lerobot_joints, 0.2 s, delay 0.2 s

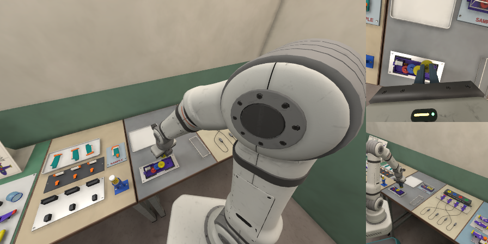R joints -48 8 135 0 23 -1, 325 298 879, 16 18 -97, 75 -66 0, 10. Torso joints 408. Base. Camera 4 158 1442, 71 8 -70, 11 -99 0
{"j1.pos": -48.3, "j2.pos": 8.0, "j3.pos": 135.2, "j4.pos": 0.4, "j5.pos": 22.7, "j6.pos": -0.8, "grip.pos": 9, "t1.pos": 408.0, "forward.pos": 0.0, "left.pos": 0.0, "turn_left.pos": 0.0}

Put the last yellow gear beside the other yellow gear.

{"j1.pos": -48.0, "j2.pos": 6.4, "j3.pos": 140.9, "j4.pos": -0.7, "j5.pos": 18.9, "j6.pos": 0.3, "grip.pos": 0, "t1.pos": 408.0, "forward.pos": 0.0, "left.pos": 0.0, "turn_left.pos": 0.0}
